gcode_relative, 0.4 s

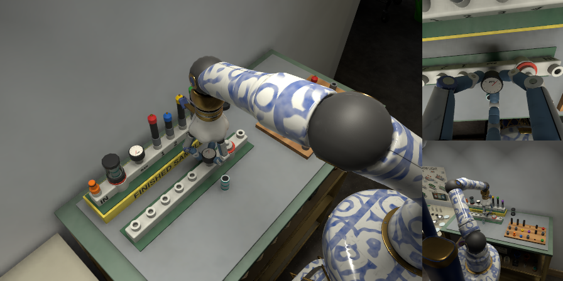R 523 181 80, 0 0 -100, -49 -87 -1, 30, tips 0 -24 146, 20 9 145, -18 15 146. Base. Camera 123 524 770, 48 -42 -77, -66 -75 -1

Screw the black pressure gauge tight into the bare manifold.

G91 G1 X-0.8 Y0.1 Z0.2 A-0.1 B0.1 C2.5 S36.4
M100 (thumb) 0.0 -13.0 3.9
M100 (index) 14.7 6.7 5.9
M100 (middle) -12.2 11.8 5.9
